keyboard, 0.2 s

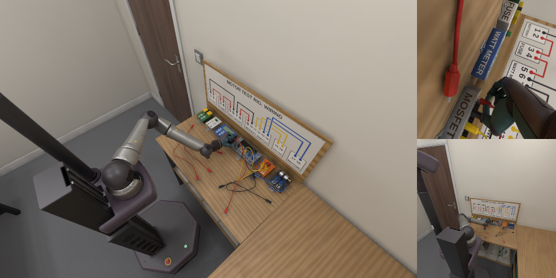R 110 984 704, 94 35 0, -1 3 100, 1, tips 17 35 106, 18 57 108, 6 45 63, -10 43 56, -22 42 51. Base. Camera 1862, -6 80 60, 100 7 0

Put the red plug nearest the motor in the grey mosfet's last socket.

> f4 s2 x1 thumb -1 -1 1 index 0 1 2 middle 0 0 -1
